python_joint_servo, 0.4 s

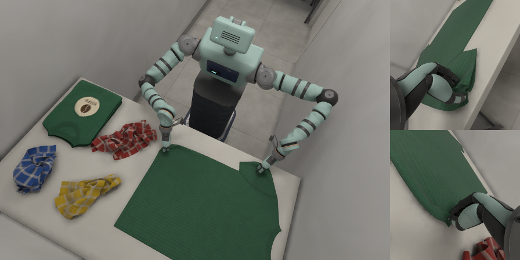R joints 73 40 -40 94 74 -96 64, 636 -89 834, 0 0 -100, 94 34 0, 0, tips 14 36 101, 17 48 104, 3 47 104. L joints 73 108 -72 113 106 -36 15, 514 400 834, 0 0 -100, -94 34 0, 28, tips 13 -18 104, 18 -59 105, 4 -59 105. Torso joints 127. Base. Camera 1007 123 1898, -44 -10 -89, -41 91 10
right.servo_j([1.281, 0.697, -0.693, 1.645, 1.300, -1.670, 1.121])
right.gripper.move(0.000)
right.move_thumb(0.014, 0.036, 0.101)
right.move_index(0.017, 0.048, 0.104)
right.move_middle(0.003, 0.047, 0.104)
left.servo_j([1.269, 1.886, -1.260, 1.976, 1.842, -0.634, 0.261])
left.gripper.move(0.028)
left.move_thumb(0.013, -0.018, 0.104)
left.move_index(0.018, -0.059, 0.105)
left.move_middle(0.004, -0.059, 0.105)
torso.move(0.127)
base.move(0.000, 0.000, 0.000)

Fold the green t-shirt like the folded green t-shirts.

right.servo_j([1.282, 0.696, -0.693, 1.644, 1.299, -1.670, 1.121])
right.move_thumb(0.018, 0.063, 0.086)
right.move_index(0.016, 0.025, 0.092)
right.move_middle(0.004, 0.036, 0.099)
left.servo_j([1.267, 1.884, -1.262, 1.974, 1.841, -0.633, 0.260])
left.gripper.move(0.015)
left.move_thumb(0.013, -0.024, 0.104)
left.move_index(0.018, -0.050, 0.106)
left.move_middle(0.004, -0.051, 0.105)
